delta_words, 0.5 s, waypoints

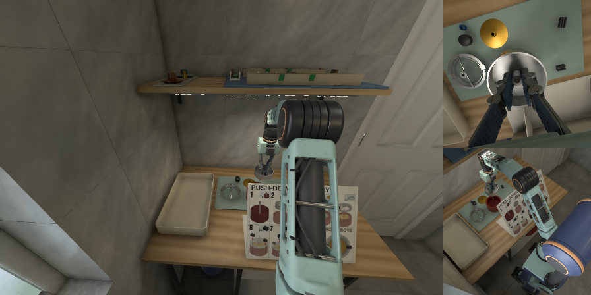R 219 500 593, 1 100 1, 100 -1 -6, 17. Base. Camera 687, 0 52 86, 100 0 0

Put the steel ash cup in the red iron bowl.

R left 23 down 10 near 26 cw 1 close 8 B500500500
